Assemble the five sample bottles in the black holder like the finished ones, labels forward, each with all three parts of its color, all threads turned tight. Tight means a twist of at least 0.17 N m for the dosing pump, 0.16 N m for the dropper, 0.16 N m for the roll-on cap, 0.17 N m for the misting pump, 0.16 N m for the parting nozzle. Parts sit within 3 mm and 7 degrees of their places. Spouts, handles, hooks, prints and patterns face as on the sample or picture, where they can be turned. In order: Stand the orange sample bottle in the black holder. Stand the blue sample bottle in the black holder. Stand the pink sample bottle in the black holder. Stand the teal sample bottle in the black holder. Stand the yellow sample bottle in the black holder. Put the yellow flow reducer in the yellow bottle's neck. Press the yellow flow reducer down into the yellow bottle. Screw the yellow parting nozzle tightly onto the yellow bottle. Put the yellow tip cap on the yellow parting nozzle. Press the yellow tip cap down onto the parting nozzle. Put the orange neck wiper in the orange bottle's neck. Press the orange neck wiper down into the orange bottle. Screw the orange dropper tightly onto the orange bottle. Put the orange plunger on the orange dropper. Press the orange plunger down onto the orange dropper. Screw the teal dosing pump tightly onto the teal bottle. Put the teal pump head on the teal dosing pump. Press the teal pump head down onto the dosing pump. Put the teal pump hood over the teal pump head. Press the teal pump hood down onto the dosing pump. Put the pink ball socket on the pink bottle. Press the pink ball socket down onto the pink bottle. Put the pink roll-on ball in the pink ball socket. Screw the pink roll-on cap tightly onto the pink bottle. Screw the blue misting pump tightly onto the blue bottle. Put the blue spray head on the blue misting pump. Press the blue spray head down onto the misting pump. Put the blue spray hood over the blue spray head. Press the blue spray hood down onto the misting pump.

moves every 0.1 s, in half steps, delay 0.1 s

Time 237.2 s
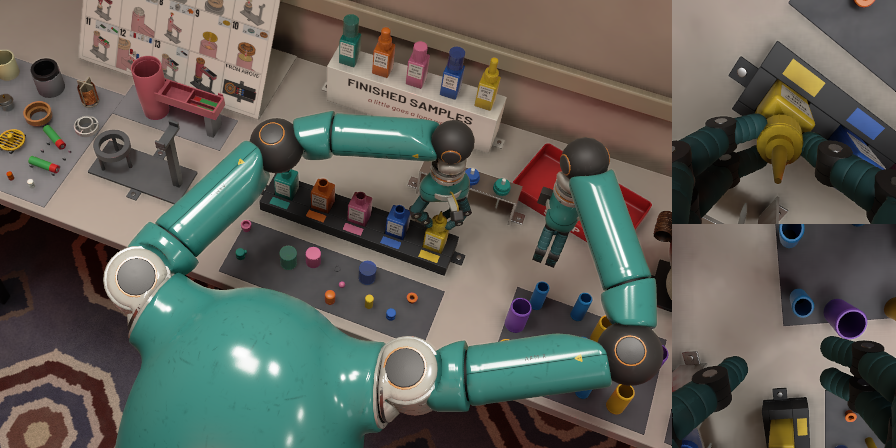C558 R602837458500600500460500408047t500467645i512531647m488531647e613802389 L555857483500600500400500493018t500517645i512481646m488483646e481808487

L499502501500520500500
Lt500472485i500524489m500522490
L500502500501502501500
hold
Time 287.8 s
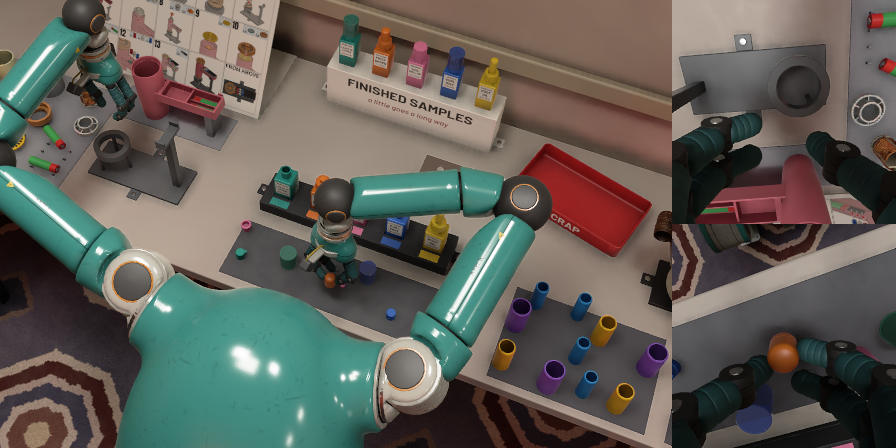C558 R506858463500600499410500543013t500484645i512516646m488512646e580797451 L398837533500600500413500550028t500523646i512478647m488478646e362803472

R488438591499404501500i500499500
R487446601500400503500t500501500i500498500
R487454604500402503500i500497499m500499500
R487462604501404501500
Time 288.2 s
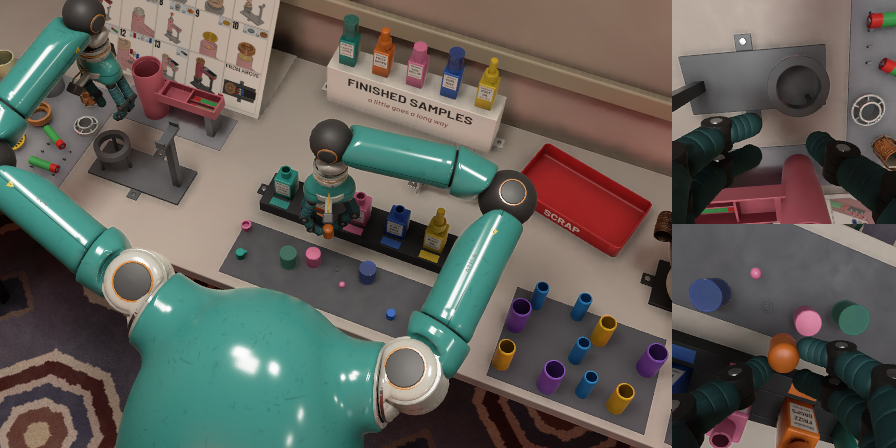C558 R503847484500600497404499472013t500484645i512516647m488513646e573801457 L398837533499600500413500550028t500523646i512478647m488478646e362803472

R487474601501404501500i500498499e443512531
R487486592501404501500m500501500e444500524
R489494578503404500500m500501500e450498518
R492502558503416500500t500501500i500499500e458502515
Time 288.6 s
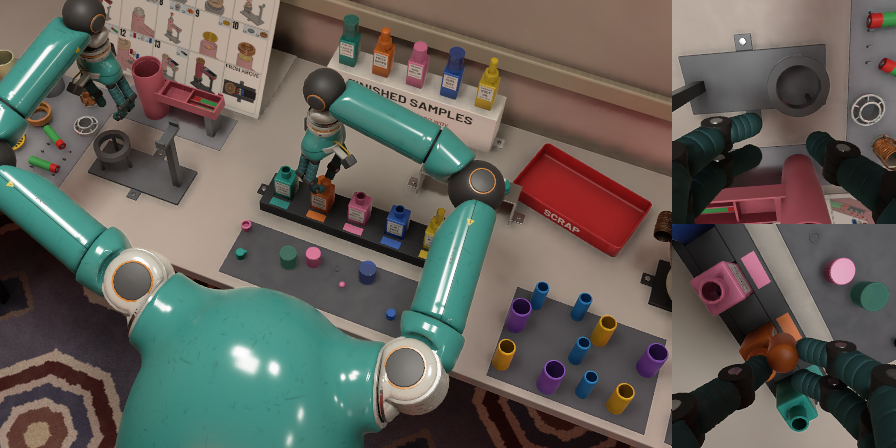C558 R501843501501600497438498422013t500484645i512516646m488513646e561802463 L398837533499600500413500550028t500523646i512478647m488478646e362803472

R494510536503442500500
R496510516503468500500
hold
R501502501
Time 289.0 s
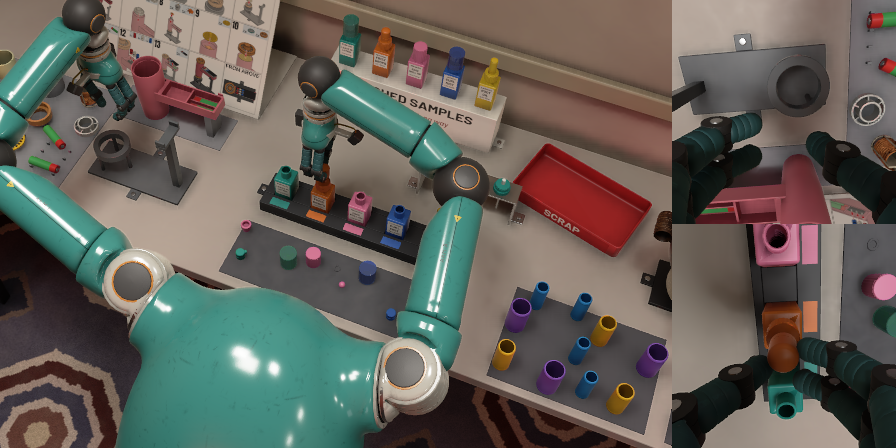C558 R500845506502600498463499407014t500484646i512516647m488513646e558804464 L398837533500600500413500550028t500523646i512478647m488478646e362803472

hold
hold
R497504500501500499500
R497510500
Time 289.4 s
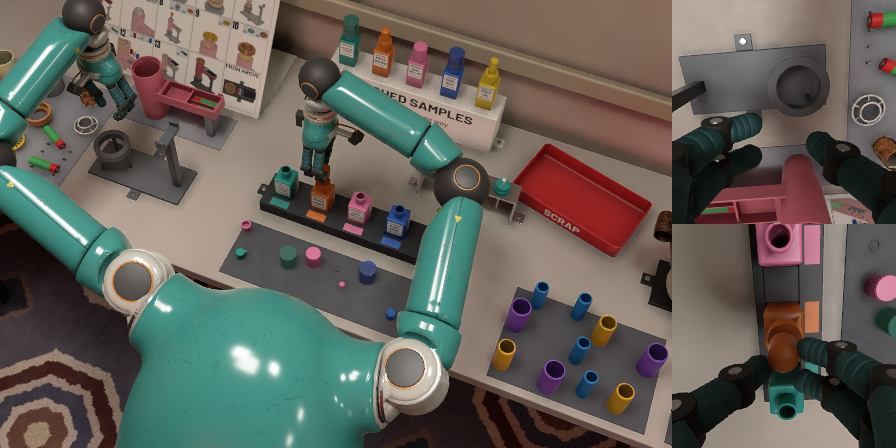C558 R501845506503600498463500407014t500484646i512516647m488513646e558804464 L398837533500600500413500550028t500523646i512478647m488478646e362803472

R496512499500500497500
R497512500500500497500
R497514500
R500514500
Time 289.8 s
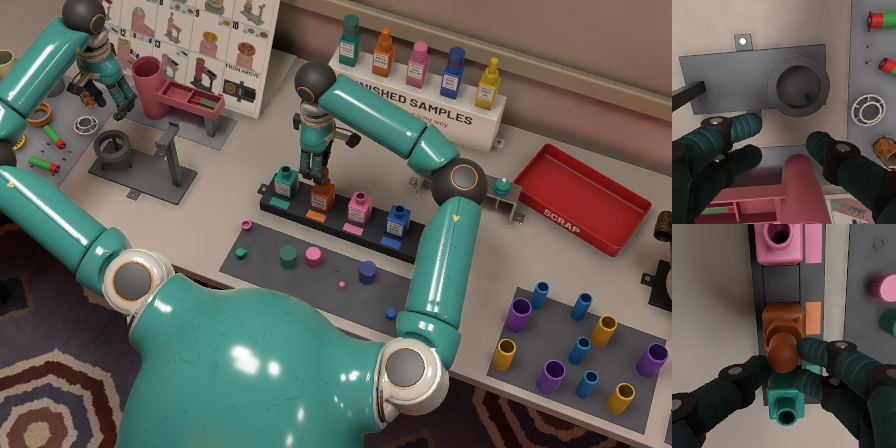C558 R500849506504600499463500407014t500484646i512516647m488513646e557805465 L398837533500600500413500550028t500523646i512478647m488478646e362803472

R500510500
R500506500
hold
hold
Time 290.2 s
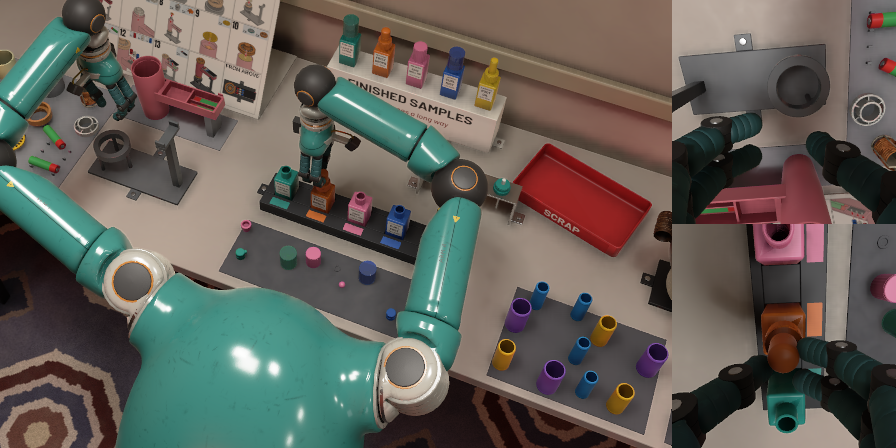C558 R500850506504600499463500407014t500484646i512516647m488513646e557806465 L398837533500600500413500550028t500523646i512478647m488478646e362803472

hold
Ri500499500
R500498500t500499500i500499500
Rt500498500i500502500m500502500
R500500500t500497500i500503500m500503500
R504510498501500501500t500496500i500505500m500505500
R507524496502500504500t500492500i500508500m500509500
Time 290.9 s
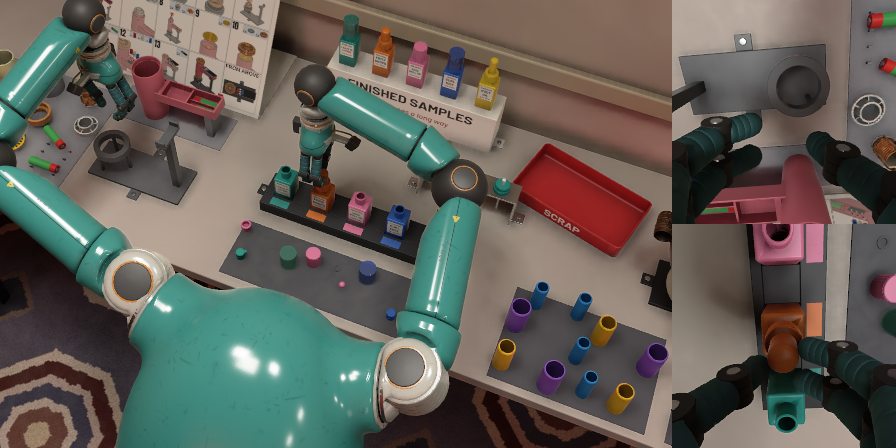C558 R500850506504600499463501407019t500481646i512519647m488516646e558806465 L398837533500600500413500550028t500523646i512478647m488478646e362803472

R508544494502500507500t500485500i500515500m500517500
R508560497t500479500i500521500m500523500
R506568497500500503500t500475500i500526500m500527500e520534499
R501568499t500473500i500527500m500528500e514532500
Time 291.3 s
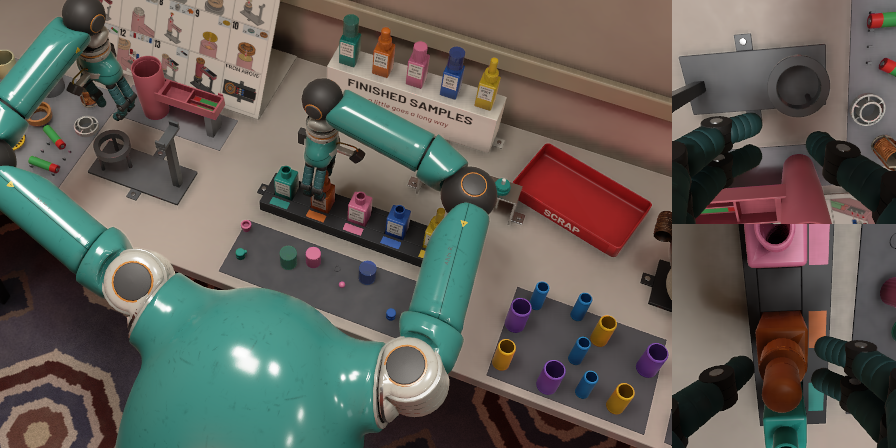C558 R502860505501600500463500407053t500464646i512535647m488533647e563813465 L398837533500600500413500550028t500523646i512478647m488478646e362803472

R500554500t500480499m500521499e507528501
R500542500t500488499i500511499m500512499e504524501
R500530500e501514501
R499526499m500502500
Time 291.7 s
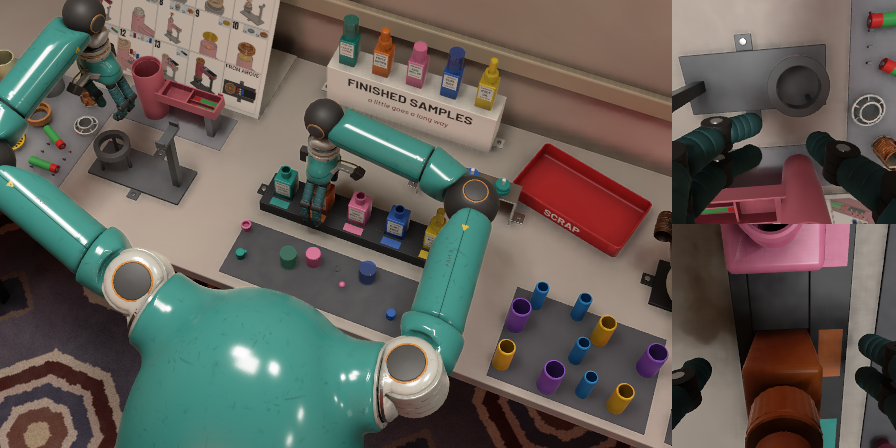C558 R502871505500600500463500407099t500441645i512557647m488557646e564818465 L398837533499600500413500550028t500523646i512478647m488478646e362803472

R500524500
R501530499
R501532499
R501534499
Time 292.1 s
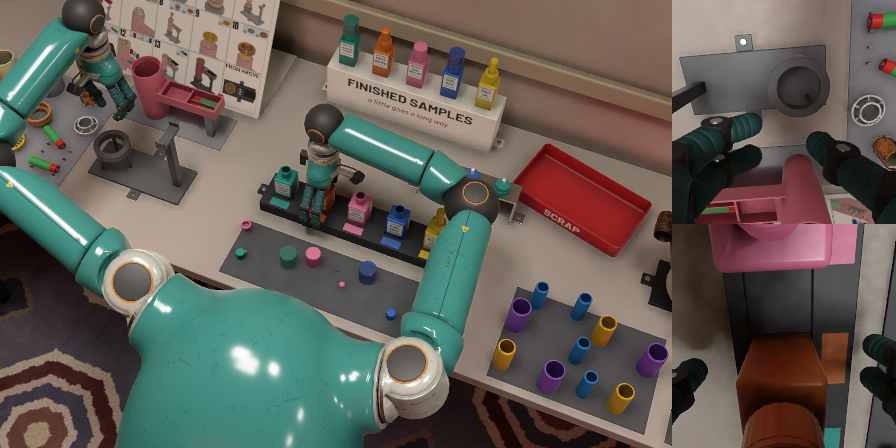C558 R501872505499600501463501407101t500440645i512558647m488558646e564819465 L398837532500600500413500550028t500523646i512478647m488478646e362803472

hold
R503536497
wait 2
R503526497
R503510497
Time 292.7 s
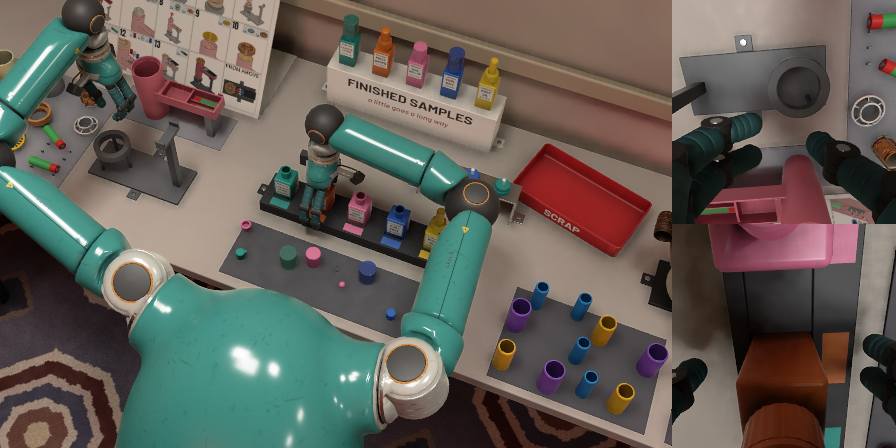C558 R501872505500600500463500407101t500440645i512558647m488558646e564819465 L398837532500600500413500550028t500523646i512478647m488478646e362803472

R507478498
R516440501t500506500i500496500m500495500
R540408502500498500500t500514500i500488500m500487500
R567400502500496500500m500487500e539448474
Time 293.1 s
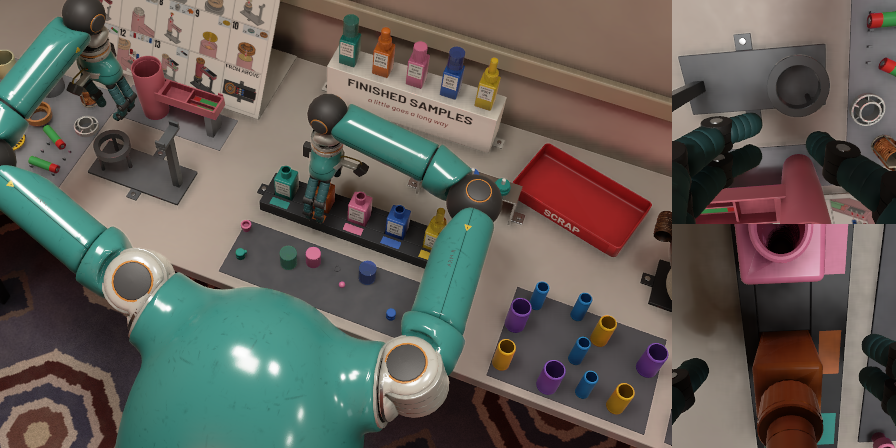C558 R506861505500600500464500407091t500446645i512554647m488554646e566813463 L398837533500600500413500550028t500523646i512478647m488478646e362803472

R595412505500494500500t500508500i500488500m500487500e557454463
R615432504500492500500t500503500i500488500m500487500e564468459
R623460504500492500500t500503500i500488500m500488500e571488454
R623484504500492500500t500505500i500488500m500488500e568502454
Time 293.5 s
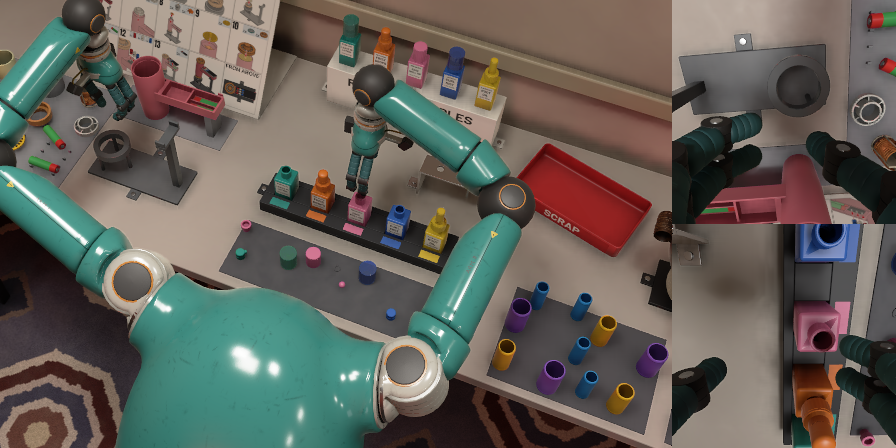C558 R532846505500600500469500405066t500455645i512538647m488536646e580807454 L398837533500600500413500550028t500523646i512478647m488478646e362803472

R623496504500490500500t500508500i500488500m500488500e564506453
R625504505500490500500t500511500i500489500m500490500e557508455
R625500505501490499500t500512500i500495500m500495500
R623502504501490499500t500512500i500495500m500497500
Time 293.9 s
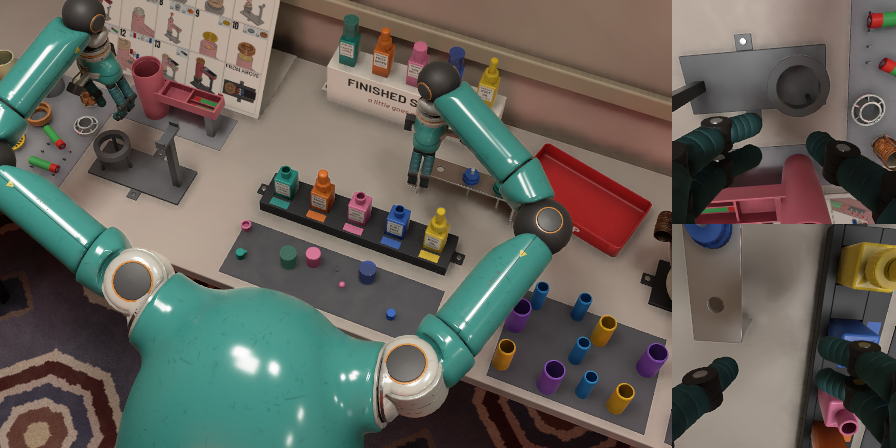C558 R559846506500600500476500403043t500467645i512528647m488526646e593808444 L398837533500600500413500550028t500523646i512478647m488478646e362803472

R622502505500492500500t500502500m500498500
R620502504499492499500t500501499i500495499m500496499
R608508503500492497500t500501500i500499500m500500501e521500475
R591514503501494499500t500505500i500498500m500499500
